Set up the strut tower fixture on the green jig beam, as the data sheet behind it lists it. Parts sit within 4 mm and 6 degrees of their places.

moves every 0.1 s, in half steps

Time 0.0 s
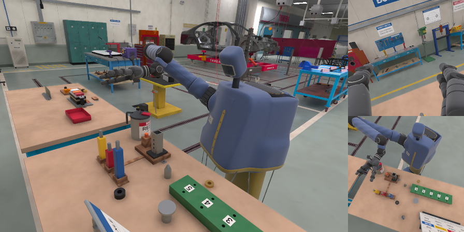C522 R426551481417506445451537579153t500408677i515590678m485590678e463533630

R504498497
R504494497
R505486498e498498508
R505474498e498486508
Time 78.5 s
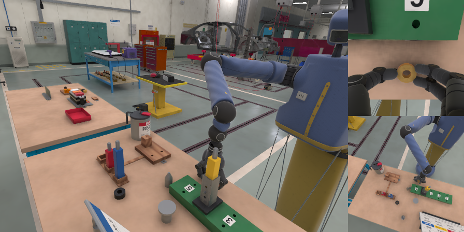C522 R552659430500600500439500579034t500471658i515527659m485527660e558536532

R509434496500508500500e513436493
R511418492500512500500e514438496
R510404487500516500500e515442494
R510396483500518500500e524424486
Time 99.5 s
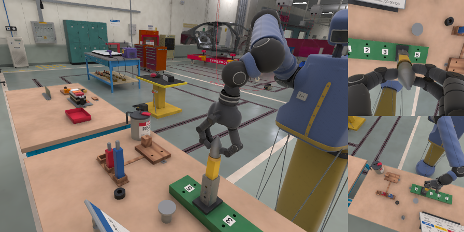C522 R542591393492599508431489571026t500473659i515521660m485522660e603486486

Rt500498500i500502500m500502500
Rt500497500i500504500m500503500
Rt500496500i500506500m500505500
Rt500495500i500507500m500506500
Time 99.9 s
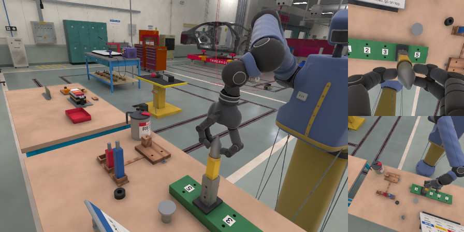C522 R542590393492599508431489571033t500470659i515525660m485525660e604486486

Rt500498500i500505500
hold
Rt500501500
hold
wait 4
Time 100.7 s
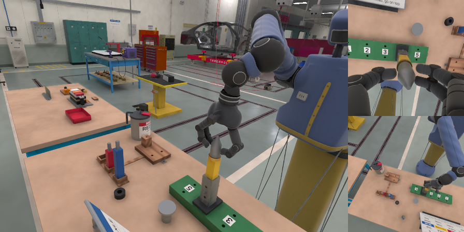C522 R542590393492599508431489571039t500468659i515530660m485530660e604486486

Re492522489
Re487528490
Rm500501500e486530492
R503492502t500494504i500509507m500509507
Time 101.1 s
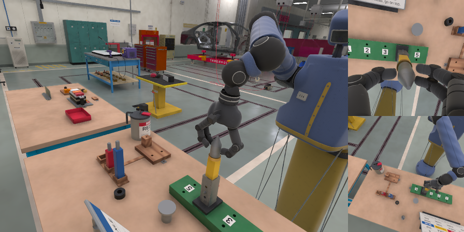C522 R542590393492599508431489571039t500468659i515530660m485530660e601489486

R505478498t500490510i500508509m500508509
R506456497t500489510i500508508m500508508
R509442496t500493507i500506506m500505505
R509438496
